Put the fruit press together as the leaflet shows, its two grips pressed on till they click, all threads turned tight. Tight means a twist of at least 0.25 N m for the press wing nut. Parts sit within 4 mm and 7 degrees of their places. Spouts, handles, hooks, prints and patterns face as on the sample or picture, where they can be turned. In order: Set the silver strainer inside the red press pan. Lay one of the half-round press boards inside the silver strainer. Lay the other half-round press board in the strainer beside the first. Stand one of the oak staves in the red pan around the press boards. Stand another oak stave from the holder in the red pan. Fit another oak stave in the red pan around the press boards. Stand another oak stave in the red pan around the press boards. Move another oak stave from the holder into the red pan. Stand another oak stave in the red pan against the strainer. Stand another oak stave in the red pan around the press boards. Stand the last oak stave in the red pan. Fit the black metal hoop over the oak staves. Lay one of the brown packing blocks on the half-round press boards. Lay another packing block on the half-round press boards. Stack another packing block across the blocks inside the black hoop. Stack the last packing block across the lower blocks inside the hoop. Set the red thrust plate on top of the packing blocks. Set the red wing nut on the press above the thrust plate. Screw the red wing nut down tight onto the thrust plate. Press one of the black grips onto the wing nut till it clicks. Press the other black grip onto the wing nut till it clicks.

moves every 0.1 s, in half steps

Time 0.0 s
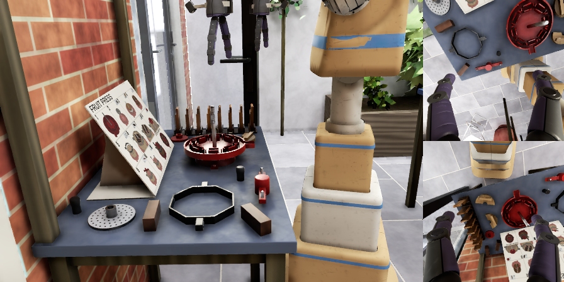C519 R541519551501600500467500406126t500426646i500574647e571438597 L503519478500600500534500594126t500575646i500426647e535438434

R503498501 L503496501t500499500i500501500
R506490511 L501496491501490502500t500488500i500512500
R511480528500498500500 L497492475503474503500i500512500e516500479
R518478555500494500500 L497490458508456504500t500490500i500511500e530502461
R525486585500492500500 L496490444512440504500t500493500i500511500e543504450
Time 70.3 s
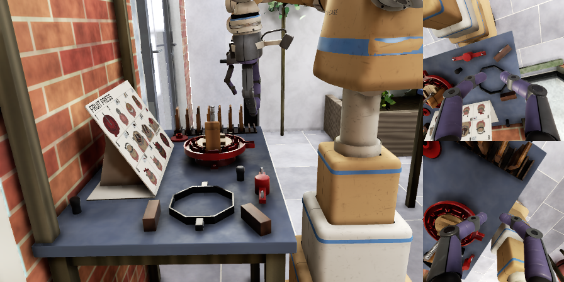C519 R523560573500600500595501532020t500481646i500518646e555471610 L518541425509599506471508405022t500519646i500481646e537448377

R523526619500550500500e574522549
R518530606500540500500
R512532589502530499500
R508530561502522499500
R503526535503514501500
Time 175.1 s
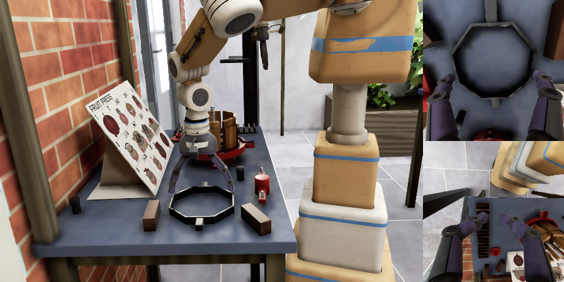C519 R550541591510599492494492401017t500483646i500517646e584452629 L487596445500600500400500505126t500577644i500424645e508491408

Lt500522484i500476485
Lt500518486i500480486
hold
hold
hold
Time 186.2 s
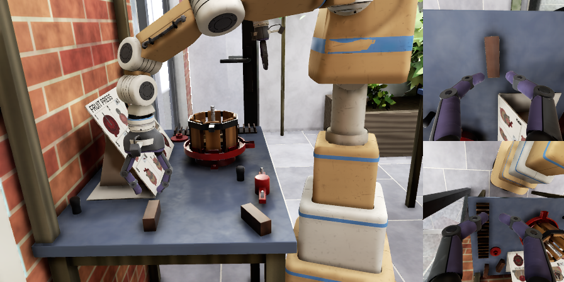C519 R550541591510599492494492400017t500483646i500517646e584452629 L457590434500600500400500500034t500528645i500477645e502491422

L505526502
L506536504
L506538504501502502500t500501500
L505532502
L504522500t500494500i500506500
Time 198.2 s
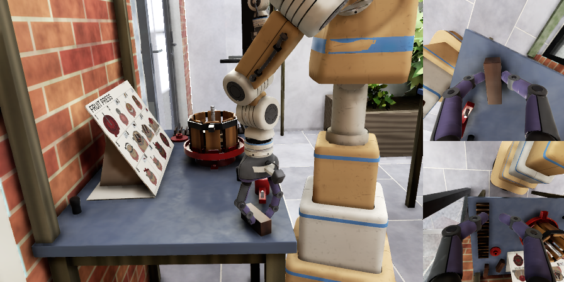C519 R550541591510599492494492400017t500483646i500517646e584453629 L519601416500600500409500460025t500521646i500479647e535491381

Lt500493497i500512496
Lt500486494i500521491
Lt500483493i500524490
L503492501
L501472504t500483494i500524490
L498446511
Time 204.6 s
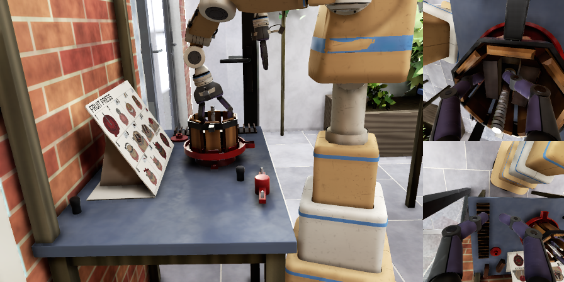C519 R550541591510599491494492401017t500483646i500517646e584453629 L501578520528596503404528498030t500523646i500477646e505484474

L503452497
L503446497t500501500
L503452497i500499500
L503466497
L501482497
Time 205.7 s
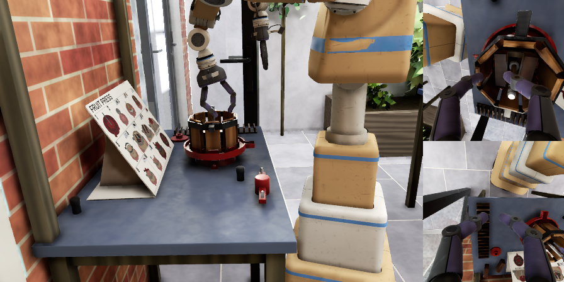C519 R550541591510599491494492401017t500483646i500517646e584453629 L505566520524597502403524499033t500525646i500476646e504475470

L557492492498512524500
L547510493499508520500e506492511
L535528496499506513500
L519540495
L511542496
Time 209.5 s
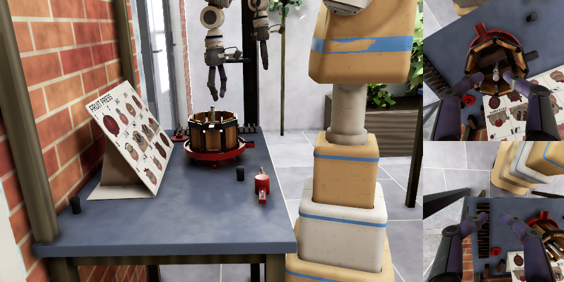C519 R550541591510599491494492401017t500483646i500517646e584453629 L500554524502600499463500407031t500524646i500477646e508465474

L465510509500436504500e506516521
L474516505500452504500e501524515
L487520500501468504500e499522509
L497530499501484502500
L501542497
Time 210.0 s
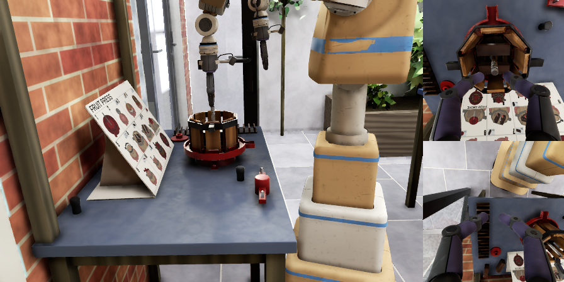C519 R550541591510599491494492401017t500483646i500517646e584453629 L495560526500600499495499400031t500524646i500477646e508469477

L503554497
L503560497
L501558497
L503554497
L503546497
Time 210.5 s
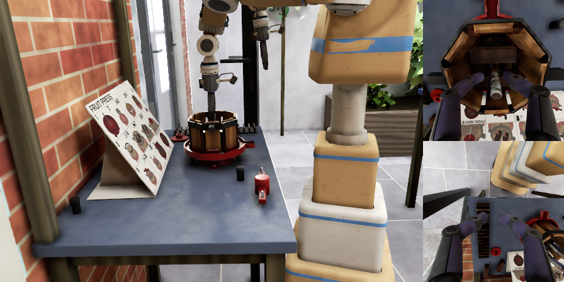C519 R550541591510599491494492401017t500483646i500517646e584453629 L496575526501600499494499400031t500524646i500477646e508480479

L503542497
L502536495
L503528497
L505516496
L509504496
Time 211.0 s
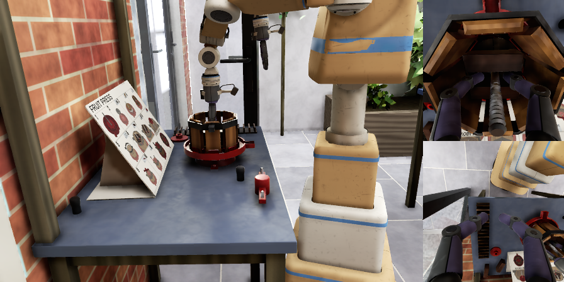C519 R550541591510599491494492401017t500483646i500517646e584453629 L496583526500600500494500400031t500524646i500477646e508486480

L511496494
L510496492
hold
hold
hold
L497496497
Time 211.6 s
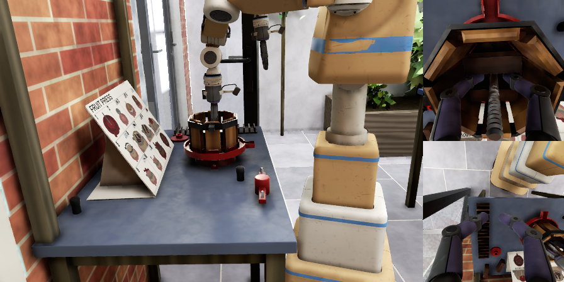C519 R550541591510599491494492401017t500483646i500517646e584453629 L497582525500600500494500400031t500524646i500476646e508486479

L493492498
L495472498
L499450496
L501426497
L503412497
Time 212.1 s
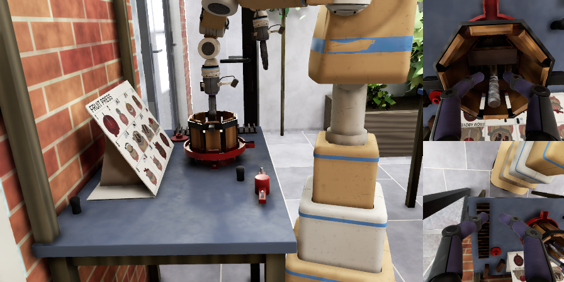C519 R550541591510599491494492401017t500483646i500517646e584453629 L496574525500600500494500400031t500524646i500476646e507480478

L502396495
L504388488500504500500e507420485
L510390458500514500500e503408456
L516402423499526498500e500404425
L524420393499536498500e496420399
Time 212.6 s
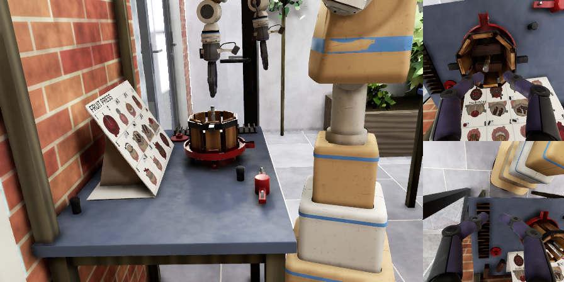C519 R550541592510599491494492401017t500483646i500517646e584453629 L498547518499600500485500401031t500524646i500476646e507459467

L528440381499542498500e497442390
L531456371499544498500e499460379
L531470371499544498500
L528488381497536499500
L525502395497528499500
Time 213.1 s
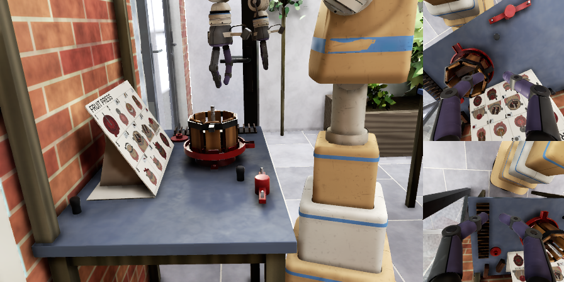C519 R550541591510599491494492401017t500483646i500517646e584453629 L505538488499600501452500413031t500524646i500476646e508449436

L519514427497518499500
L514522456499512498500
L506516481
L504506494
hold
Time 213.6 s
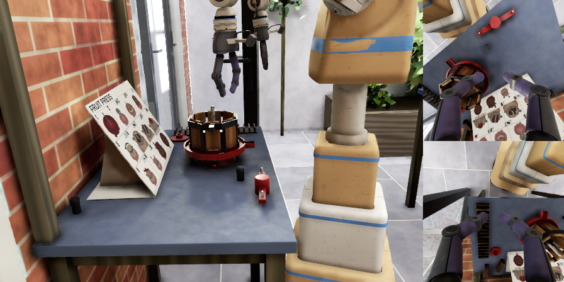C519 R550541591510599491494492401017t500483646i500517646e584453629 L507541477500600500443500418031t500524646i500476646e508452426

hold
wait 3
L503498501
hold
hold
hold
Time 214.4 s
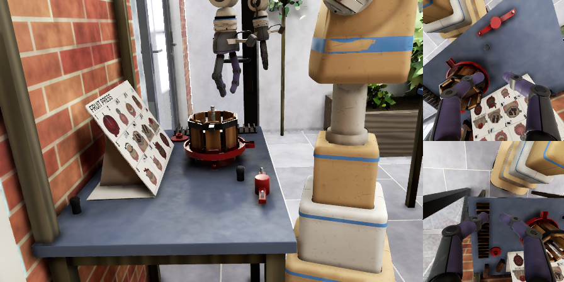C519 R550541591510599491494492401017t500483646i500517646e584453629 L507541477500600500443500418031t500524646i500476646e508452427

hold
B500500508
B500500522
L501498497 B500500539
B500500553
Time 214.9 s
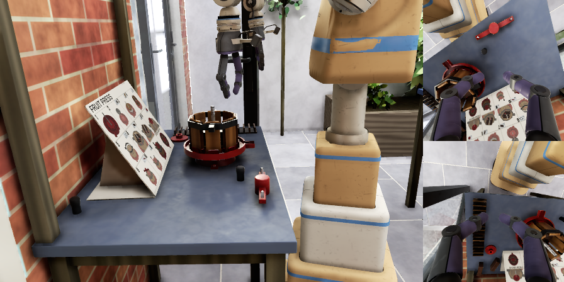C519 R544541587510599492501492400017t500483646i500517646e577453628 L510541470500600500450500413031t500524646i500476646e513452422

B500500564
B500500572
B500500575
B500500574
B500500568
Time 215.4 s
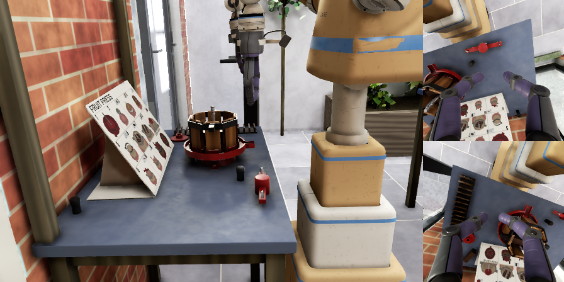C519 R525541570512599495526492404017t500483646i500517646e548453618 L522541448500600500473500404031t500524646i500476646e537452402

B500500560
B500500548
B500500533
B500500516
B501498510
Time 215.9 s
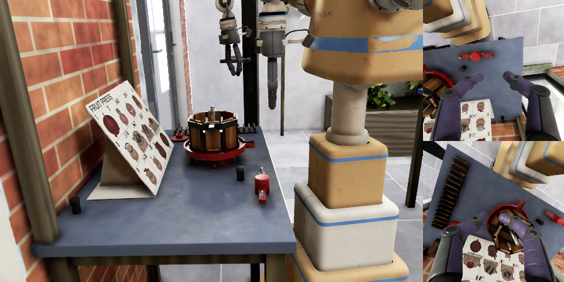C519 R518541560512599497538492408017t500483646i500517646e532453609 L530541438500600500485500401031t500524646i500476646e553452394

B504494520
B508490536
B511486551
B513483563
B514482570
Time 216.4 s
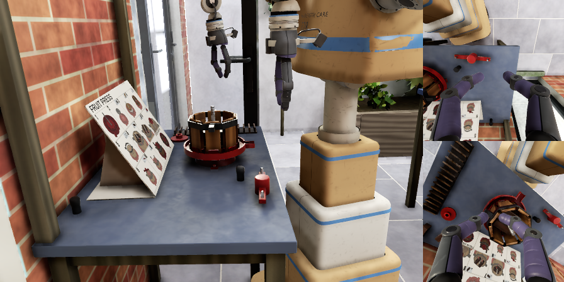C519 R505541551513599499553492415017t500483646i500517646e514453603 L536541434500600500502500400031t500524646i500476646e564452393

B516481574
B516481573
B515482568
B512484560
B510487548
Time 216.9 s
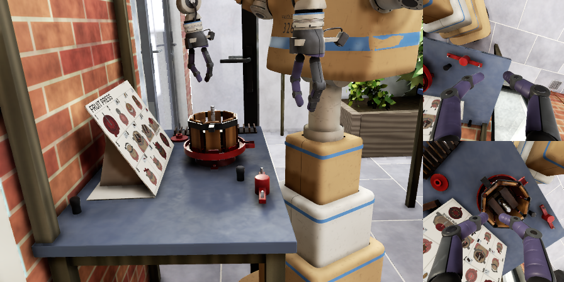C519 R489541535513599502571492430017t500483646i500517646e484453587 L547541428500600500525500403031t500524646i500476646e585452396

B507491533
B503496516
hold
hold
hold
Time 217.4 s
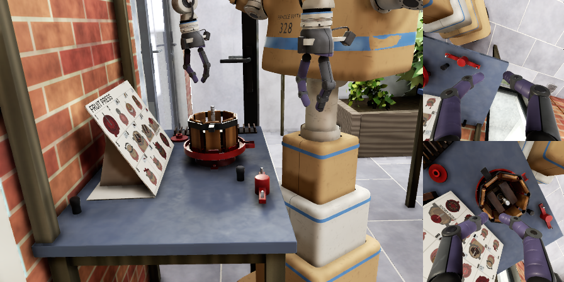C519 R487541532513599502574492434017t500483646i500517646e478453582 L550541427500600500530500404031t500524646i500476646e590452397

hold
R492494520501516502500t500496500i500504500
R485488544503534503500t500487500i500512500
R474486572505554507500
R465490590505568509500e518502581
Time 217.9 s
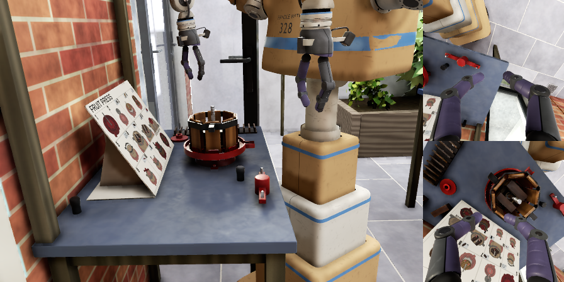C519 R482540542510600501554496416038t500472646i500527647e479453590 L549541427500600500530500404031t500524646i500476646e589452397

R456498600505576509500e524502587
R451506604505580509500e524516587
R444518602505578509500e519536580
R437530600505576507500e518546570
R430546592503568507500e514548555
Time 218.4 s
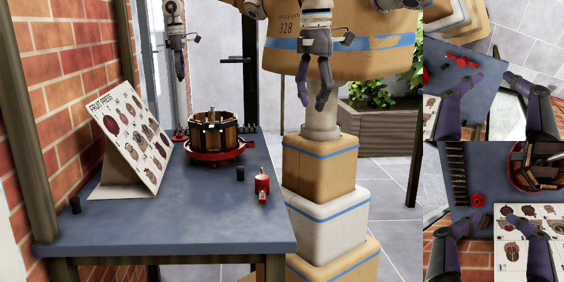C519 R468544567505600500488500401041t500470646i500529646e485460613 L549541428500600500530500404031t500524646i500476646e589452397

R428558580503556507500e505550537
R423568569502544506500
R424574558501532504500
R418582550501524504500
R417584540502518506500e472546472
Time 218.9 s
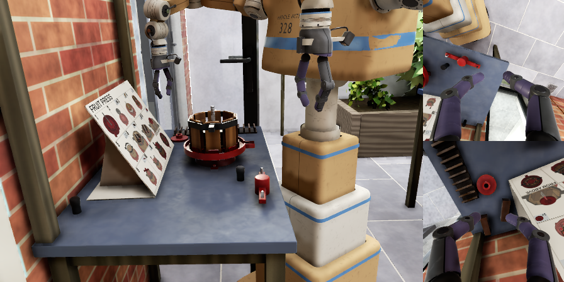C519 R447564583502600499457500410041t500470646i500529646e484471617 L549541428500600500530500404031t500524646i500476646e589452397

R418588526502512506500e464562454
R424590509500506504500e462566437
R434588488499500503500e458562422
R448578475501494504500
R469562473
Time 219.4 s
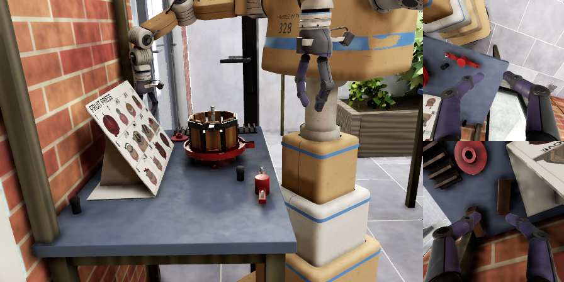C519 R430585583501600500454501411042t500470646i500529646e475485601 L549541428500600500529500404031t500524646i500476646e589452397

R486542480
R496522491499498503500
R500506496
hold
hold
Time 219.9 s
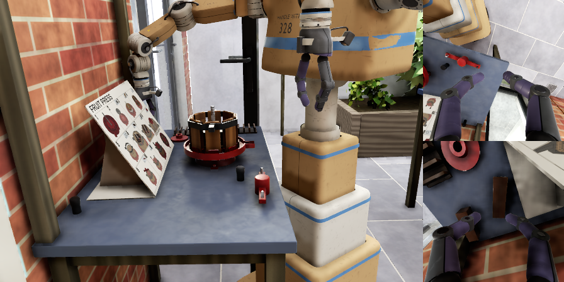C519 R429590581500600500455500411042t500470646i500529646e473490596 L549541428500600500530500404031t500524646i500476646e590452397

hold
hold
hold
R506494498
hold
R504496499
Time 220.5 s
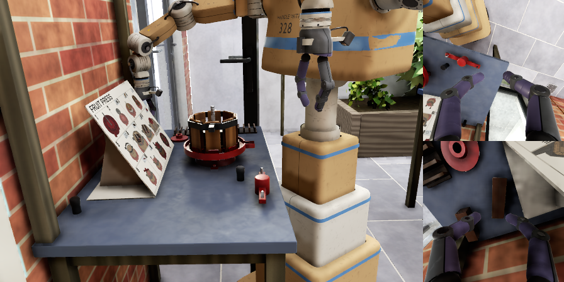C519 R429590581500600500455500411042t500470646i500529646e473490596 L549541428500600500530500404031t500524646i500476646e589452397

hold
hold
R496496491501498504500
R492494484503496507500
R494494485
hold
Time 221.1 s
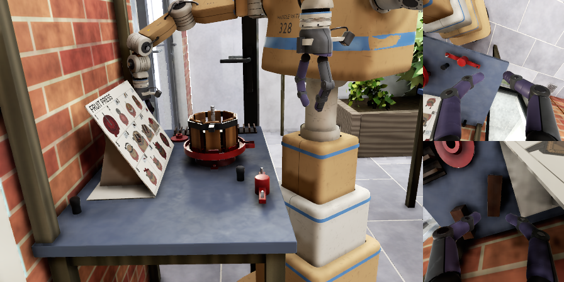C519 R427590579497600501457500410042t500470646i500529646e473490595 L549541428500600500530500404031t500524646i500476646e589452397

hold
hold
hold
R504496500
R505498502
hold
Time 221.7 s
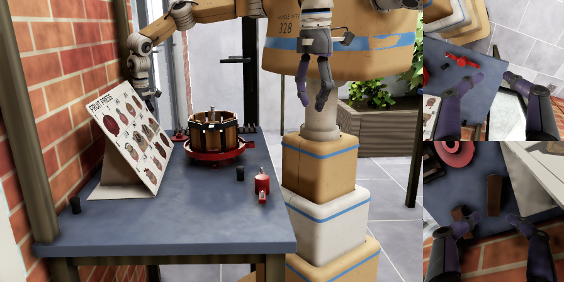C519 R427590579497600501457500410042t500470646i500529646e473490595 L549541428500600500530500404031t500524646i500476646e589452397

hold
hold
R504512499
R504528499503500501500
R504538499
R501536497
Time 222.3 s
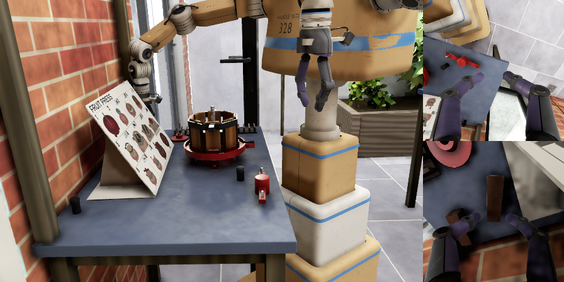C519 R427596579497600502457501410042t500470646i500529646e473493593 L549541428500600500530500404031t500524646i500476646e589452397

R502530499
R504522499t500506500i500494500
R504510499t500512500i500488500
R504502500t500512500
R503498501t500504499i500494498
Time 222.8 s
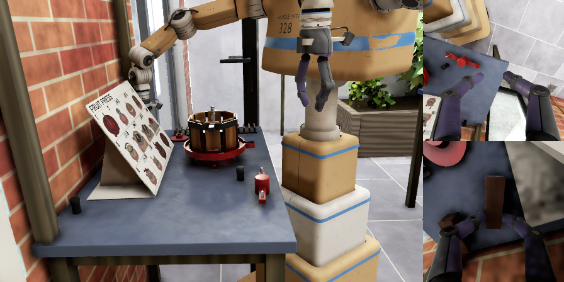C519 R427601579497600502457500410025t500480646i500521647e473497591 L549541428500600500530500404031t500524646i500476646e589452397

Rt500508496i500485494
Rt500514494i500476490
Rt500516494i500476490
R504492499t500517494i500476490
R506472500
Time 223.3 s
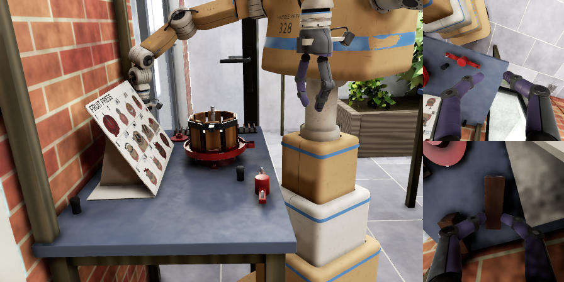C519 R427600579497600502457501410022t500480645i500519646e473498591 L549541428500600500530500404031t500524646i500476646e589452397

R513448506
R535428519498504501500
R560416529497508499500
R580412526e536442596
R592414511499504498500e538450580
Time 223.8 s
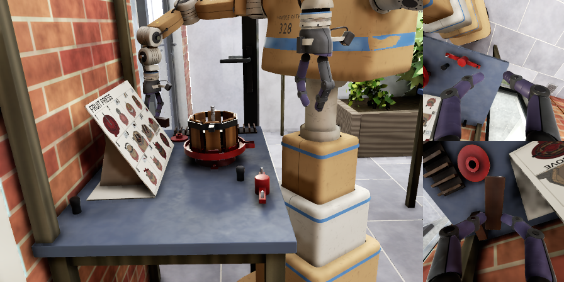C519 R439582583496600501454499411022t500480645i500519646e478485609 L549541428500600500530500404031t500524646i500476646e590452397

R597420485499498498500
R593424463501494497500
R593430446503490497500
R589436437504486499500
R590442428504484499500e482458462
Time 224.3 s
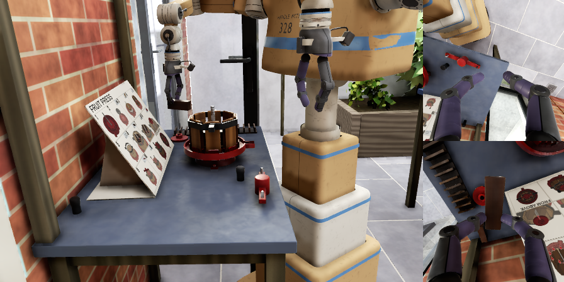C519 R462564572495600502461500408022t500480645i500519646e483478618 L549541427500600500530500404031t500524646i500476646e589452397

R588450422503482497500e474440441
R584460415503480497500e468440416
R583470407505478496500
R580482400505476496500
R575490399502476495500
